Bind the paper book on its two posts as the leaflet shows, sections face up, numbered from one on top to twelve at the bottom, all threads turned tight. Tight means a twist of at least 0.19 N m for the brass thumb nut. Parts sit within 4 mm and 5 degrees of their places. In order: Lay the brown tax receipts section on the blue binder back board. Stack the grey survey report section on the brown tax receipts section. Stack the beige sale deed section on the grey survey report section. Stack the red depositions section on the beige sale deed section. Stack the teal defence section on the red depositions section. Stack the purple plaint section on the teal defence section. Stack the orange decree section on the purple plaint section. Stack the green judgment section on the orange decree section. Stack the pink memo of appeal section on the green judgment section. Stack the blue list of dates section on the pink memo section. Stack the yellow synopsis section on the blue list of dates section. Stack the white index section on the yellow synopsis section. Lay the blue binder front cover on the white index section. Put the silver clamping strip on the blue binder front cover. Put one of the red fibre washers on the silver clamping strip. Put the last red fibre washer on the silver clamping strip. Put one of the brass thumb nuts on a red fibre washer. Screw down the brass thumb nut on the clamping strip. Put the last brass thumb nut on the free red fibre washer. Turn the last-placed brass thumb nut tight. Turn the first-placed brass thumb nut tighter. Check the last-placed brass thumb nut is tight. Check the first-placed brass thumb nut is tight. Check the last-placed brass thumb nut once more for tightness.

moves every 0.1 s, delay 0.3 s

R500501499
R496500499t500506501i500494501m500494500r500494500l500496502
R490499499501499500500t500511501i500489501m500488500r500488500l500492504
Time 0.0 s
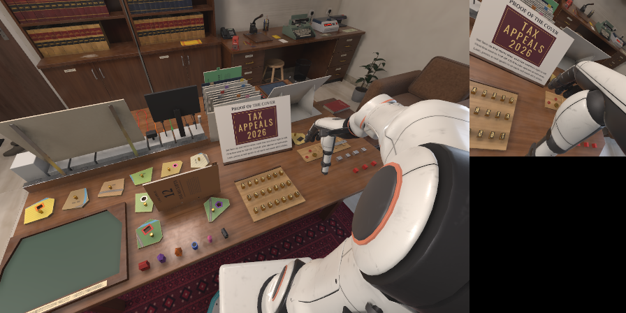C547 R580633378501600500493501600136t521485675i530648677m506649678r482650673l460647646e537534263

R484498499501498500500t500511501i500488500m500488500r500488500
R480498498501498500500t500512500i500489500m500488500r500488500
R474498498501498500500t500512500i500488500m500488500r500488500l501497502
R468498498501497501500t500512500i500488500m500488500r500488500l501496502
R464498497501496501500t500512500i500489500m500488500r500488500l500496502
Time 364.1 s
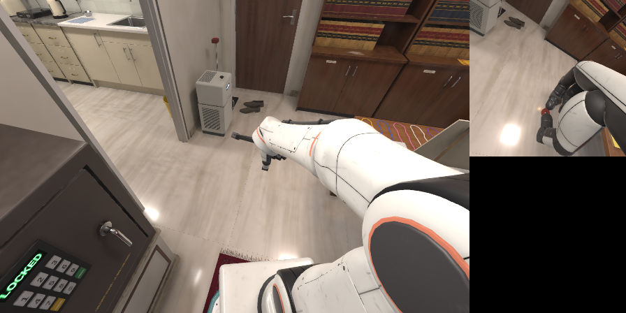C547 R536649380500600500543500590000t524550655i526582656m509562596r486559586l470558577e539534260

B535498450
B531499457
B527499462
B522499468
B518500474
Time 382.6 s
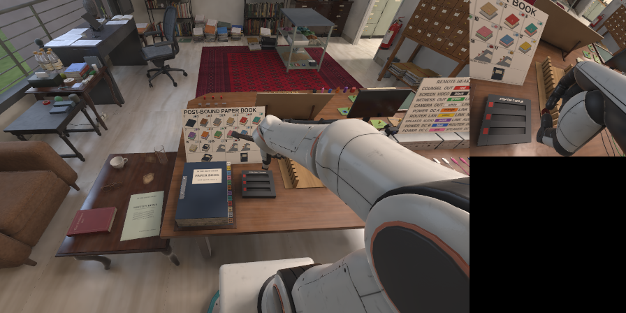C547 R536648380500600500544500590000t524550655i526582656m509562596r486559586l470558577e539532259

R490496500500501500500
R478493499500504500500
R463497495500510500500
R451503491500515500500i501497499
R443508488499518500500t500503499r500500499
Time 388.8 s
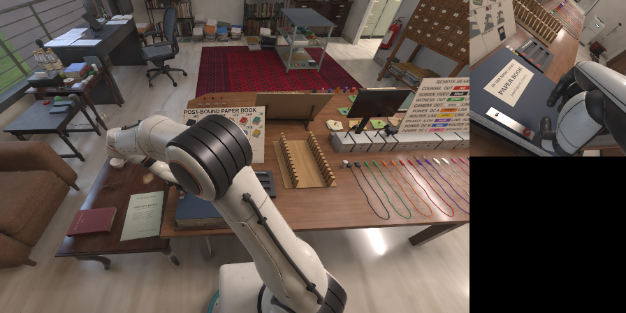C547 R454662365499600500600501508010t524544655i525590657m509562605r486557594l469556584e493553300

R559491511501477499500
R559493510501477498500t501499500i500501500
R558494510501477498500
R558495510501478499500
R560494510501478499500
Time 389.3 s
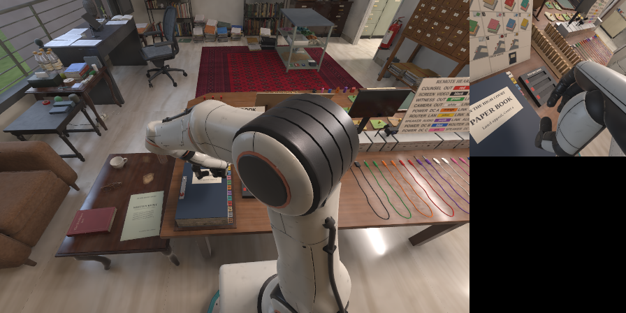C547 R483653371499600499588502547011t524544654i525590657m509562605r486557594l470556584e517538287

R559494509501478499500
R557494509502478499500
R556494510502479499500
R549494508502485499500
R539494507502492499500
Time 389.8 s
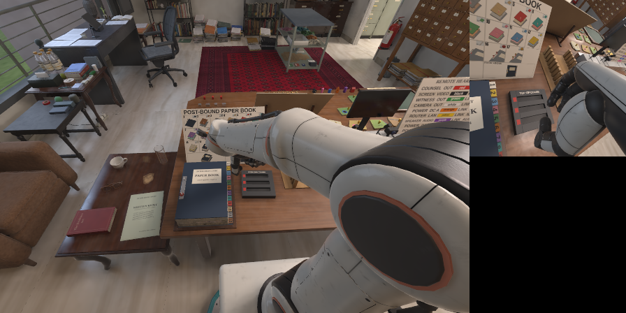C547 R514650376499600498560502580012t525543654i525591657m509562605r486557594l470556584e536532269

R526495505
R516497503
R507498501
hold
hold
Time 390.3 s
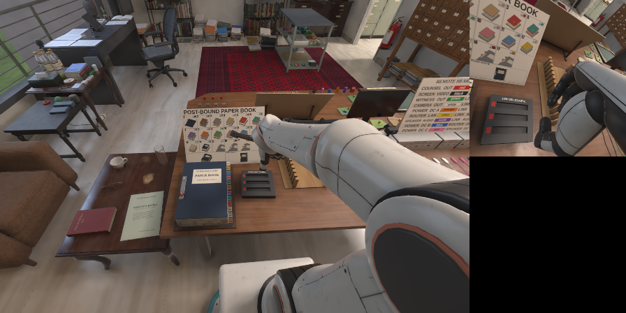C547 R535648380499600500543501590012t525543654i525591657m509562605r486557594l470556584e539532259

hold
hold
hold
R500501499
hold
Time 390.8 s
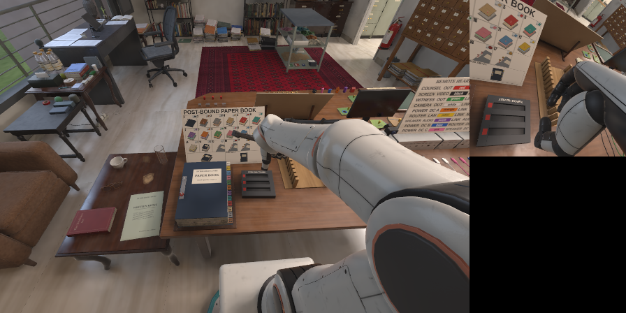C547 R536647381500600500544500590012t525543654i525591657m509562605r486557594l470556584e539532259

R500500500
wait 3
B501499497
B502497491
B502494485
B503491478
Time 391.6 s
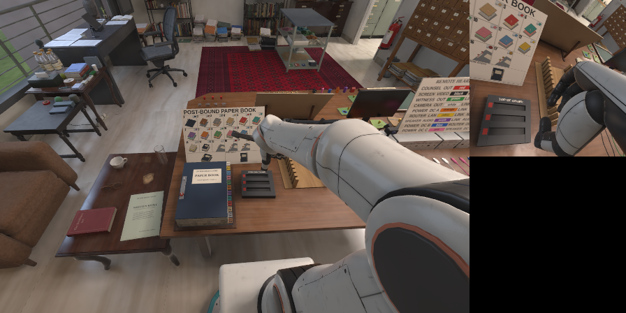C547 R536648381500600500544500590012t525543654i525591657m509562605r486557594l470556584e539532259

B505489471
B506487465
B507484460
B508482454
B508480448
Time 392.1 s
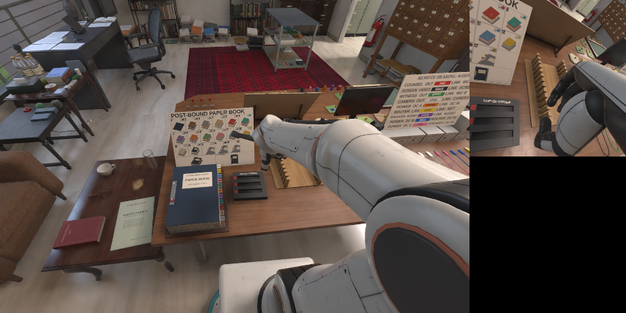C547 R536648381500600500544500590012t525543654i525591657m509562605r486557594l470556584e539532259

B509478443
B509476438
B510474433
B511472429
B511471427
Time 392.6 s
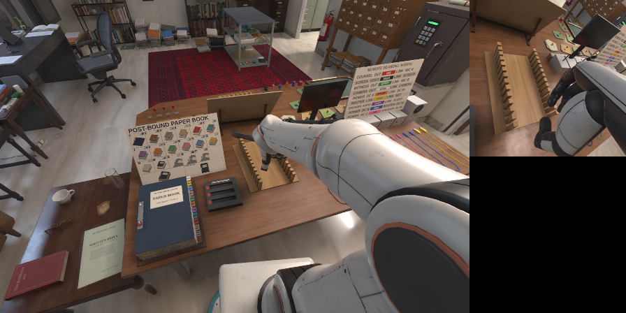C547 R536648381500600500544500590012t525543654i525591657m509562605r486557594l470556584e539532259

B512470423
B512469421
B512468418
B512468417
B512468416
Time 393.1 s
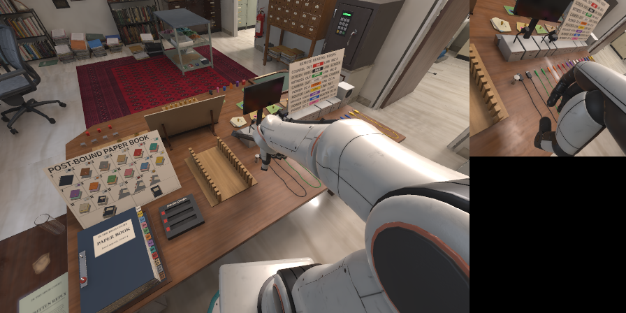C547 R536648381500600500544500590012t525543654i525591657m509562605r486557594l470556584e539532259

B512468417
B512467416
B512468418
B512468419
B512468419
